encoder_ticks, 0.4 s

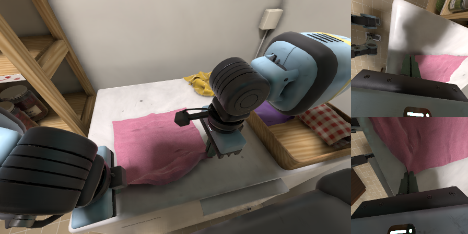R joints 135 46 -98 134 98 -84 -2, 369 -162 46, 0 1 -100, 100 -2 0, 2. L joints 138 28 -100 139 -92 81 21, 342 87 42, 20 0 -98, 98 0 20, 2. Torso joints 342. Base. Camera 212 -21 391, 65 -18 -74, -26 -96 0
3580,2567,936,3570,3159,1089,2026,2,3621,2365,912,3632,996,2975,2287,2,342,0,0,2048

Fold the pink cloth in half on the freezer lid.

3548,2561,916,3560,3117,1102,2024,2,3594,2357,887,3646,950,2969,2314,0,342,0,0,2048
